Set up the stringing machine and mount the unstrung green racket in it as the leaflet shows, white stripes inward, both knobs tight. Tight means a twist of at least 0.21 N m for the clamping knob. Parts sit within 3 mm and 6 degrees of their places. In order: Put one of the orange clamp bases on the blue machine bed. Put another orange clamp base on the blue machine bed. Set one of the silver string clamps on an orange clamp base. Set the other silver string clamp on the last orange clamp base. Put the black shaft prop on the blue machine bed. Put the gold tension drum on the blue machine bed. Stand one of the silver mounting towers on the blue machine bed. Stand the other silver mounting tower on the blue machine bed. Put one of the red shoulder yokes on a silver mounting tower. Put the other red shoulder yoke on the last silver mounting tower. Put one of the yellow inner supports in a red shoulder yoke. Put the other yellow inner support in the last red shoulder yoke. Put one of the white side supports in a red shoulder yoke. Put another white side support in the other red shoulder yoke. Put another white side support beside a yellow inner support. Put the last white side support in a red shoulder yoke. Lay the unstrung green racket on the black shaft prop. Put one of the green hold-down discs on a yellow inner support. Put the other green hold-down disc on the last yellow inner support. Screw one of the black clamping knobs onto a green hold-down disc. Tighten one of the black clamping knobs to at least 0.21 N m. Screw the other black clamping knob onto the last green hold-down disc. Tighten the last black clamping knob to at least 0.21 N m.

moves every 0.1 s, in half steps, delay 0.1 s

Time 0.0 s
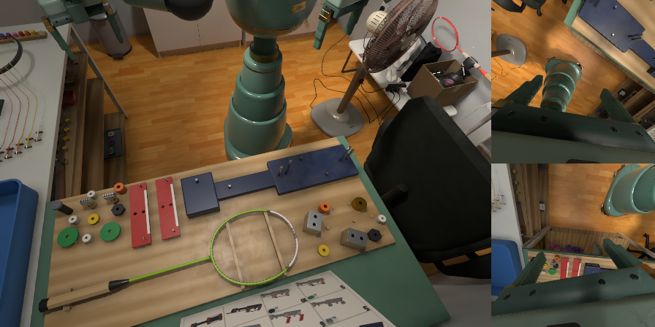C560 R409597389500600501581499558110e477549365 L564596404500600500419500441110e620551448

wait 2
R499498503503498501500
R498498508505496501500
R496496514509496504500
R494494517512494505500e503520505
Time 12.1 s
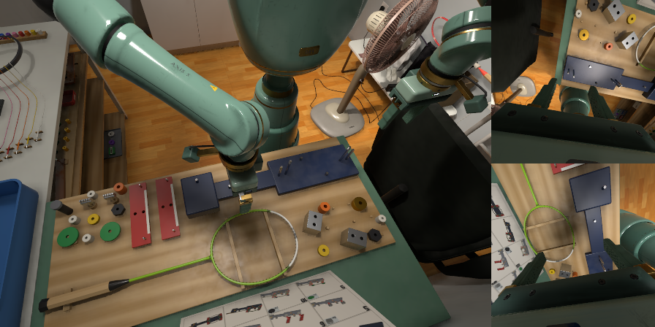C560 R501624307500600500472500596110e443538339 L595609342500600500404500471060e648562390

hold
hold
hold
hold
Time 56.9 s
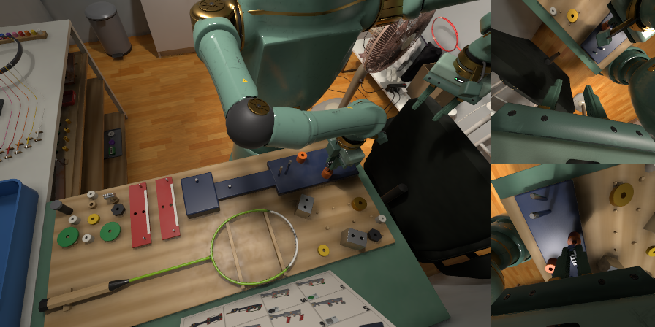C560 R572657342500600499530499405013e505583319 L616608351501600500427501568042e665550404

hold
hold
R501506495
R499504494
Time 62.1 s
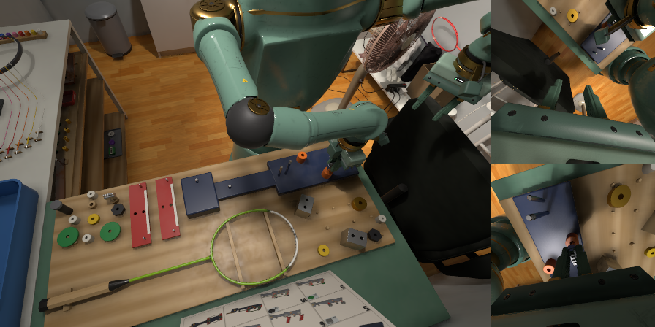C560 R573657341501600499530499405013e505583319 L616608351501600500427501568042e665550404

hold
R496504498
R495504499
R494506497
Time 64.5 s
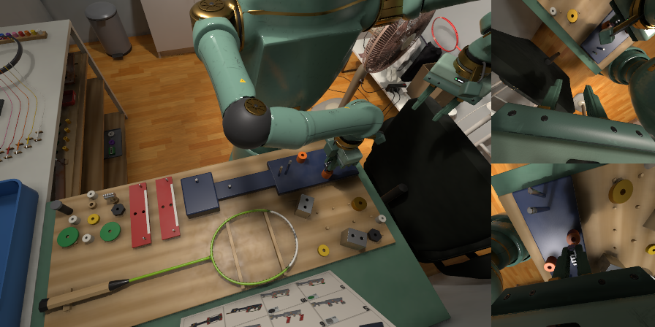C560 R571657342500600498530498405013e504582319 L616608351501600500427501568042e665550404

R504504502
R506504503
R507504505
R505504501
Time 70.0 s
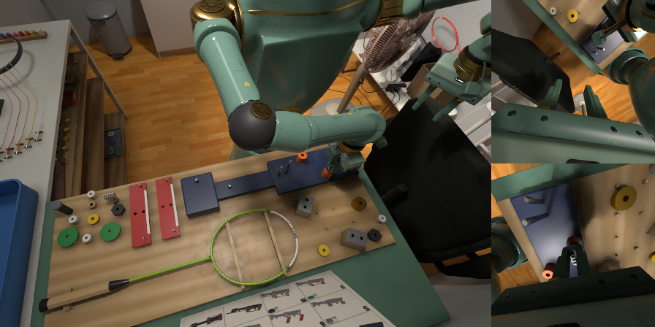C560 R574661341501600500531500405013e506585320 L616608351501600500427501568042e665550404

hold
R500500500
hold
hold
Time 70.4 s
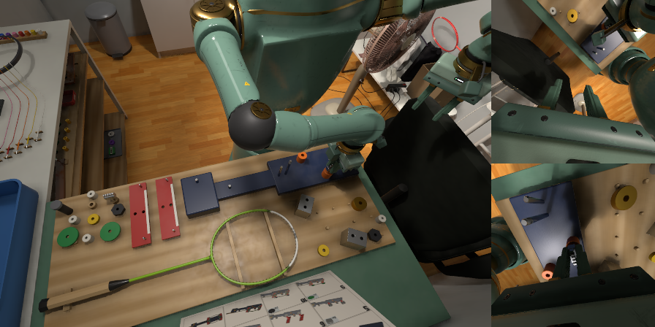C560 R574661341501600500531500405013e506585320 L617608351501600500427501568042e665550404

hold
hold
hold
R498500501500500500514
hold
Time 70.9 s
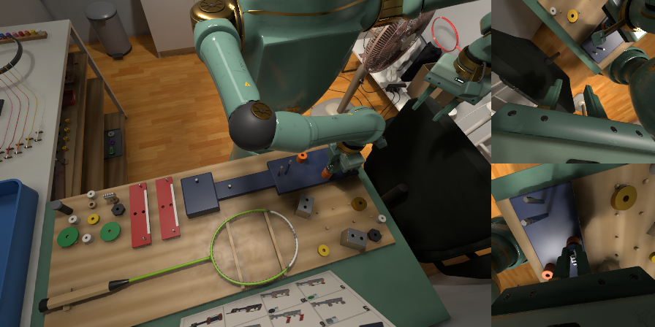C560 R574661341501600500531500405013e506585320 L617608351501600500427501568042e665550404

hold
hold
R500492500
R500470500
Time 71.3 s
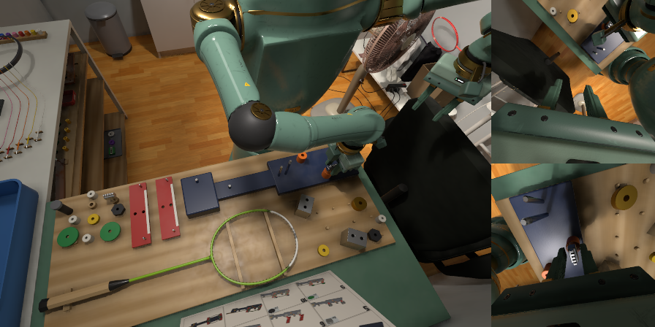C560 R573661341501600500531500405027e506585320 L616608351501600500427501568042e665550404

R489450497
R455444494500498500500
R418452490
R387466484500500500500
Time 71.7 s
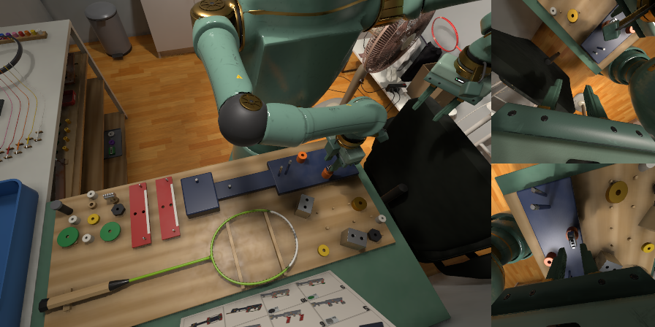C560 R565651339501600500532500405027e497578318 L617608351501600500427501568042e665550404

R370480482
R364492484
R363498482
R363500482
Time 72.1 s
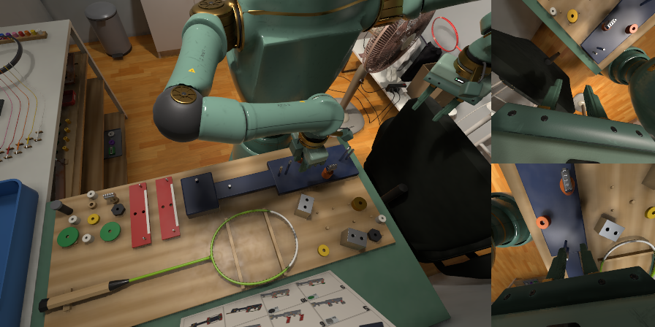C560 R538648335502600499531499405027e468574318 L617608351501600500427501568042e665550404

R361500483
R361500483
R361502483
R363502482
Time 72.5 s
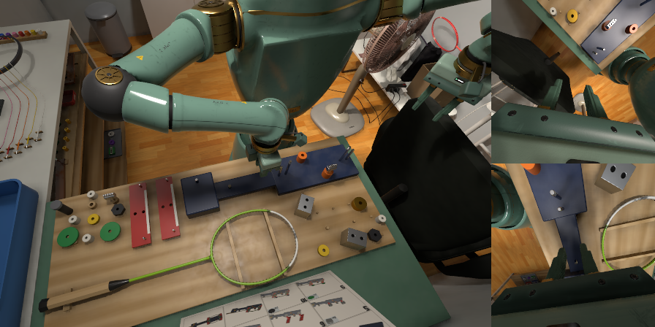C560 R510648330502600500531499405027e438574331 L616608351501600500427501568042e665550404

R362502480
R363502482
R364502484
R361502483
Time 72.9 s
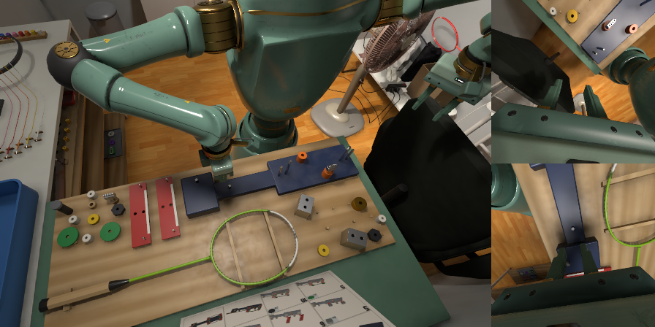C560 R482648326502600499531499405027e415581355 L616608351501600500427501568042e665550404

R360504481
R361504483502500503500
R361504483
R363504482
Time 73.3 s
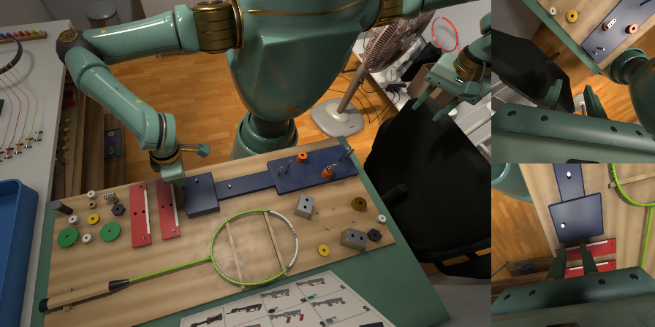C560 R454649321501600500531499405027e407590377 L616608351501600500427501568042e665550404

R362506480499502503500
R361510483e496510541
R361518483e499512526
R365528483e500506512
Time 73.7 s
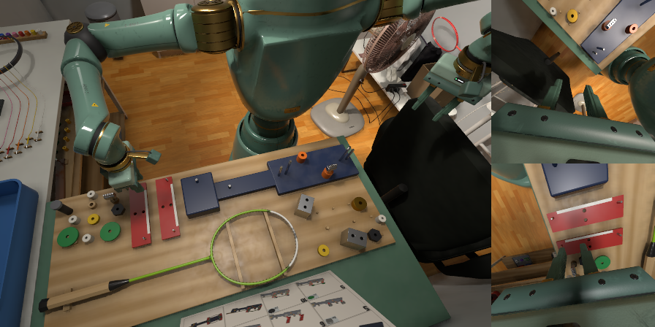C560 R426651316501600500531499405027e406592387 L616608351501600500427501568042e665550404

R375536484e501502497
R406544489
R443546493
R470534496
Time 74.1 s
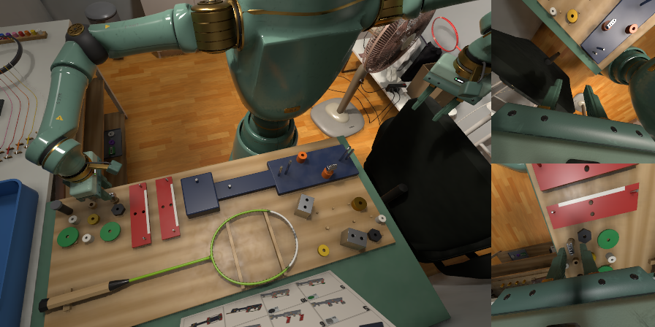C560 R406659313501600500531500405027e406592386 L616608351501600500427501568042e665550404

R486518499
R494506501
hold
hold
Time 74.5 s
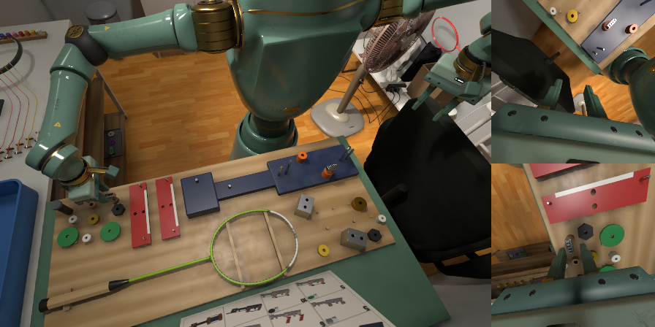C560 R405662313500600500531500405027e406592385 L616608351501600500427501568042e665550404

hold
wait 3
R501518506
R502534511
R499538510
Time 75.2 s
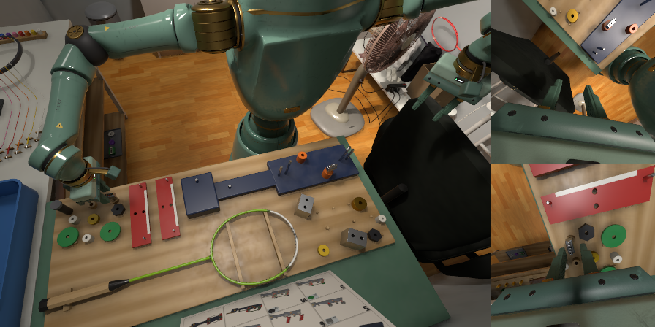C560 R405665314500600500531500405027e406592385 L616608351501600500427501568042e665550404

R499530505
R501518502
hold
hold
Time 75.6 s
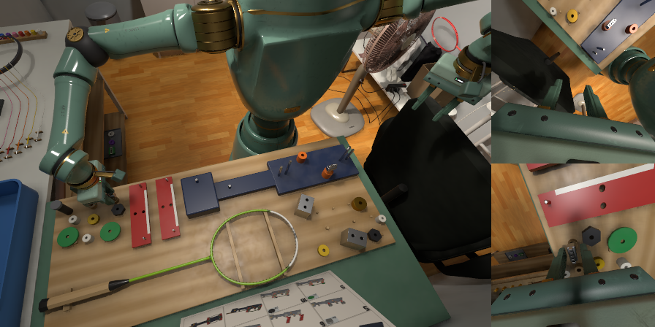C560 R405670315500600500531500405027e406593384 L616608351501600500427501568042e665550404

R500498500500500500473
hold
hold
hold
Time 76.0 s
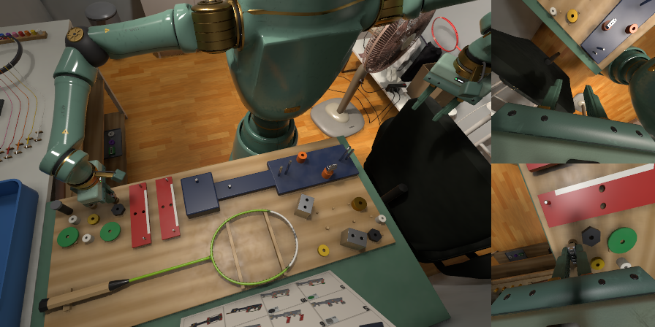C560 R405670315500600500531500405013e406593384 L616608351501600500427501568042e665550404

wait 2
R500478500
R507458500
R536444502
R570444506
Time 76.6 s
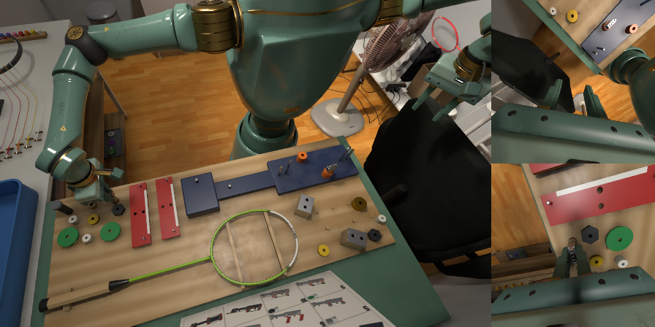C560 R406664315500600500531500405013e406592386 L616608351501600500427501568042e665550404

R602452506500498500500e500502504
R623466505e502504487
R634478504
R636484507
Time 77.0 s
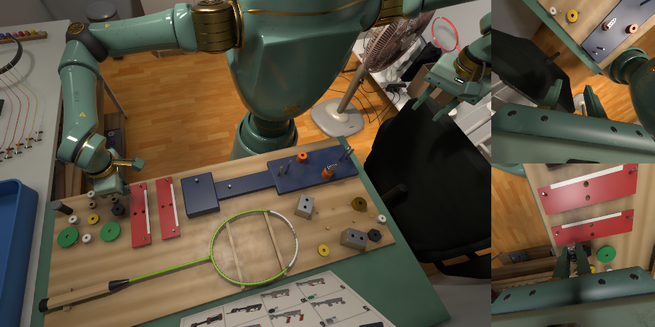C560 R428655316499600499531499405013e406591384 L616608351501600500427501568042e665550404

R638486511
R637488514
R637490518
R636490521
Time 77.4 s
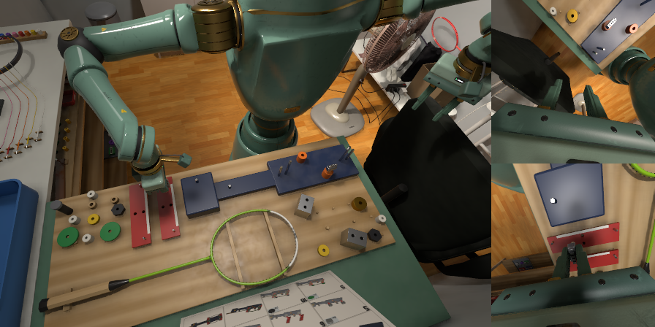C560 R456653319499600499531499405013e408587371 L616608351501600500427501568042e665550404

R635488526
R634488529e552464394
R633490534e568462389
R633488539
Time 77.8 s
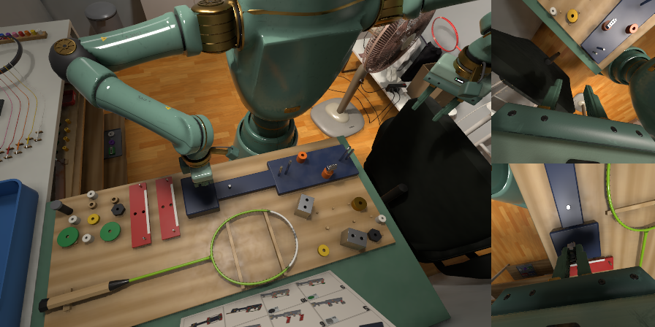C560 R483651325500600499531499405013e419579349 L616608351501600500427501568042e665550404

R632490544
R631490547
R629490552
R627490556
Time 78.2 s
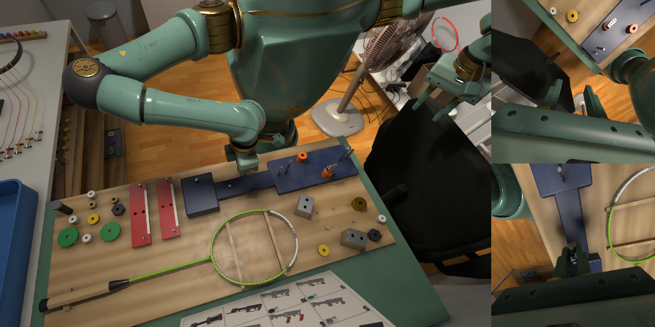C560 R510649334500600499531500405013e443576328 L616608351501600500427501568042e665550404

R626492559501502497500
R625496562
R624502563499500498500
R617512559
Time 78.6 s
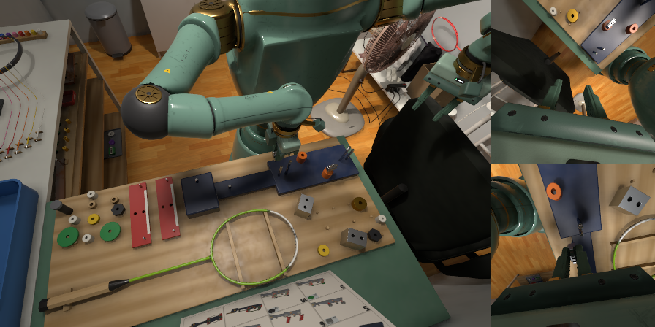C560 R535648347500600500531500405013e474578317 L616608351501600500427501568042e665550404

R591526547
R562534531
R534528515
R516514507
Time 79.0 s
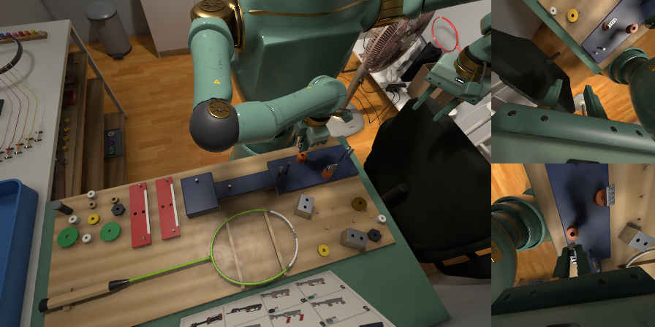C560 R552653356501600500531500405013e492583317 L617608351501600500427501568042e665550404

R506504503
hold
hold
hold
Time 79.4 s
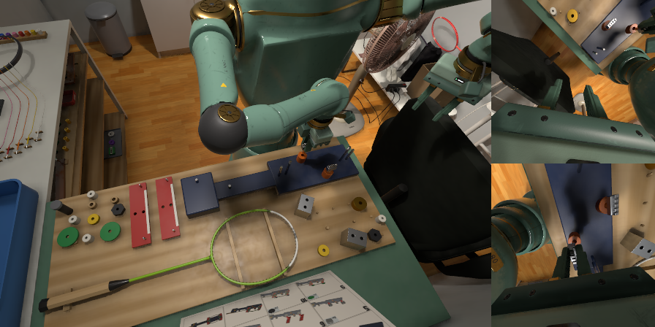C560 R553654356501600500531499405013e493584317 L616608351501600500427501568042e665550404

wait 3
R500502500
R501506497
R500508496502502499500
R498510497
R499512498
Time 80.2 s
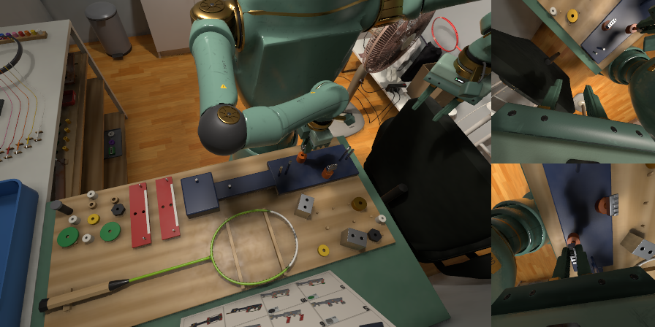C560 R553656355502600501530500405013e492585317 L616608351501600500427501568042e665550404

R500512500
R499510503
R499510503
R500510500
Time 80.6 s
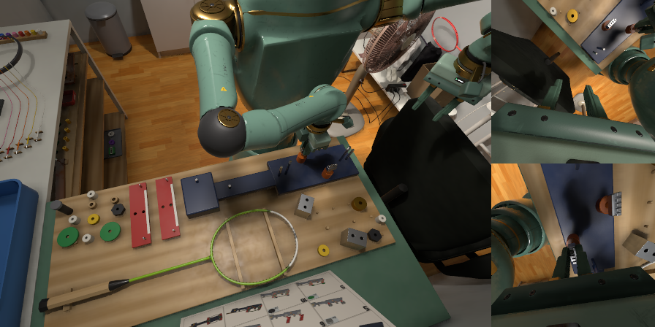C560 R553659355502600501530500405013e493587317 L616608351501600500427501568042e665550404

R500510500
R498512501
R498510501
hold
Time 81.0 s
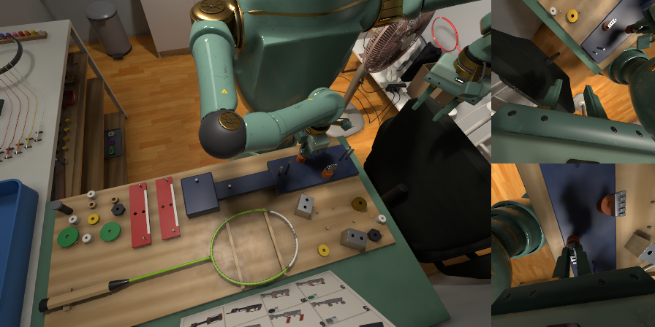C560 R553661355502600501530500405013e493588317 L616608351501600500427501568042e665550404

R500502500
hold
hold
R500500500
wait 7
R500500500500500500514
hold
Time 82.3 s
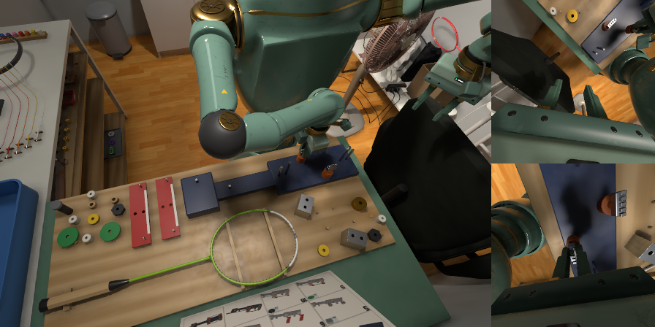C560 R553661355502600501530500405027e493588317 L616608351501600500427501568042e665550404

R498498501
R498476501
R496450500
R467438487500510500500
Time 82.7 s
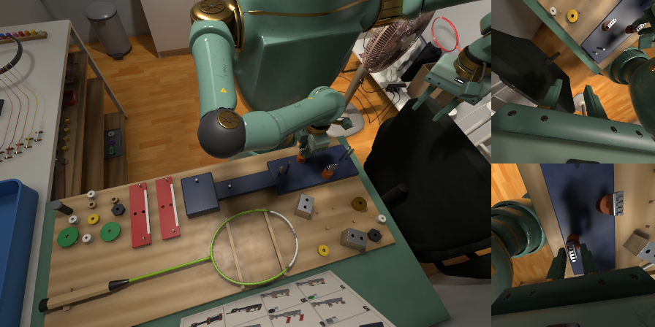C560 R553656355502600501530500405027e492585317 L616608351501600500427501568042e665550404

R432438470500522500500
R400452454500536500500
R383470445501546502500
R376484440501556502500
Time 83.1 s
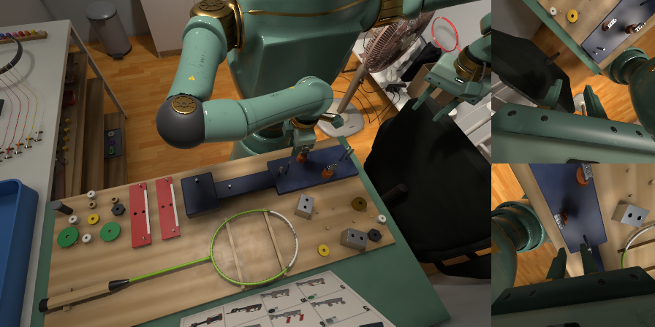C560 R535646346502600500507500400027e468579318 L616608351501600500427501568042e665550404

R373490439501560502500
R371496440501564502500
R370500443501566502517
R370504446501568502500
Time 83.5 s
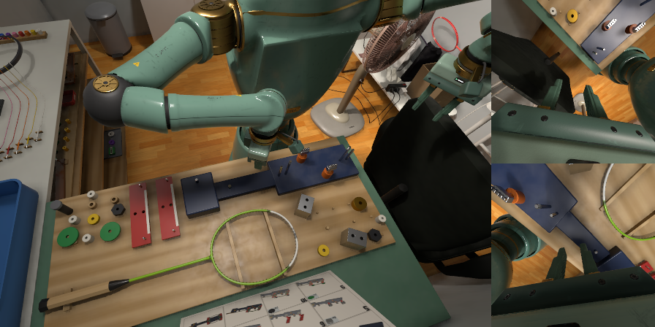C560 R509645333502600500463501407043e436580332 L616608351501600500427501568042e665550404

R369506449502570503500
R365506451502572503500
R365506453499572503500
R363506459499572503500
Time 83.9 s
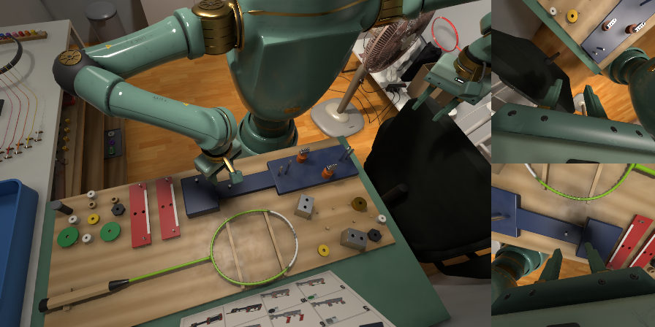C560 R482646322502600501423502436044e416583354 L616608351501600500427501568042e665550404

R363506463500572504500
R361506467500572504500
R360504470499572503500
R360504472501572502500
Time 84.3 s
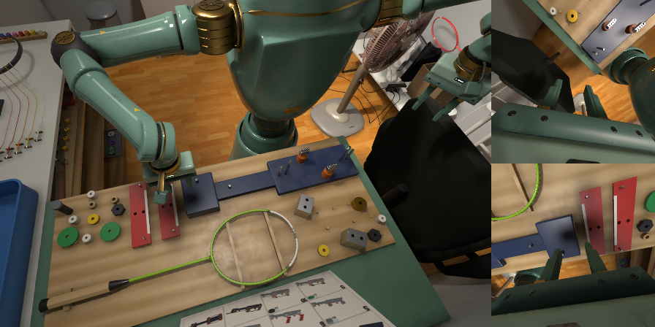C560 R455647314501600500402501482044e408585370 L616608351501600500427501568042e665550404

R360506477501570502500e488512548 Le499500498
R360506481500570504500e491514540
R359506484500570504500
R357506488499568503500
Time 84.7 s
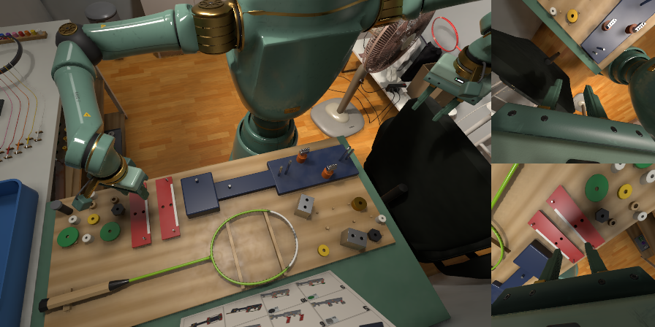C560 R426648309501600500405501532044e406587379 L616608351501600500427501568042e665551404

R357506492499566503500
R358506494499566503500
R359508496500562504500
R360516497499558503500
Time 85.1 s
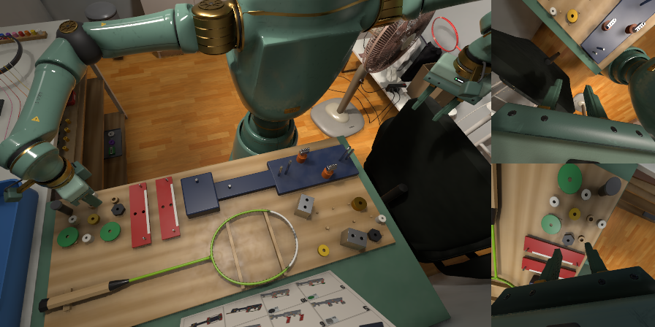C560 R397649306501600500429501571044e407587378 L616608351501600500427501568042e665551404

R365524497499552503500
R391532496499538503500
R424538495500522504500
R454530496500510504500
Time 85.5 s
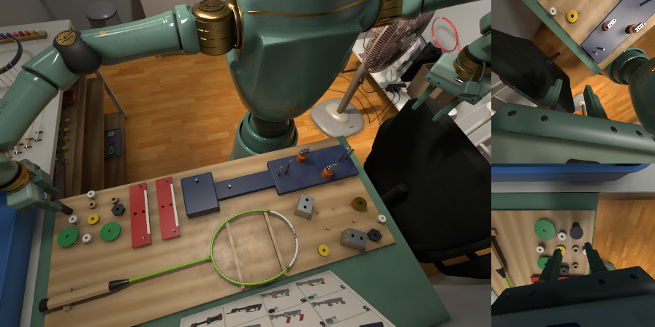C560 R375656305501600500452500588044e410586367 L616608351501600500427501568042e665551404

R474516499499504505500
R488506500
hold
hold
